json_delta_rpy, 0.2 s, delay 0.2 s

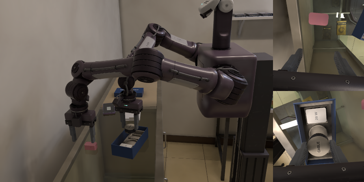R 442 117 98, 0 0 -100, 95 -31 0, 49. L 620 214 92, 0 0 -100, -99 11 0, 70. Base. Camera 304 1052 605, 10 -93 -35, -99 -9 -5

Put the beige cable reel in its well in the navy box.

{"right": {"position": {"x": 0.0, "y": -2.4, "z": 0.1}, "rotation": {"roll": 0.2, "pitch": 0.0, "yaw": 0.0}, "grip": 0.40}, "left": {"position": {"x": 0.2, "y": -2.3, "z": 0.4}, "rotation": {"roll": 0.2, "pitch": 0.0, "yaw": 0.0}}, "base": {"forward": 0.1, "left": -1.6, "turn_left": -0.1}}
